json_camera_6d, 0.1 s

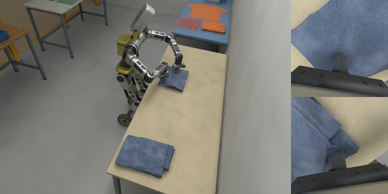R 175 -163 2097, -4 70 71, -80 41 -45, 0. L 339 -268 2200, -4 70 71, -88 31 -36, 0. Base. Camera 2205, 4 -70 -72
{"right": {"position": [0.175, -0.163, 2.097], "rotation": [0.603, 0.588, -0.540, -0.797, 0.407, -0.447], "gripper": 0.000}, "left": {"position": [0.339, -0.268, 2.200], "rotation": [0.476, 0.642, -0.600, -0.878, 0.315, -0.360], "gripper": 0.000}, "base": [0.000, 0.000, 0.000]}

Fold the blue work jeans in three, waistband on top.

{"right": {"position": [0.175, -0.159, 2.102], "rotation": [0.604, 0.587, -0.539, -0.796, 0.407, -0.448], "gripper": 0.000}, "left": {"position": [0.339, -0.265, 2.203], "rotation": [0.476, 0.643, -0.600, -0.878, 0.315, -0.360], "gripper": 0.000}, "base": [0.000, 0.000, 0.000]}
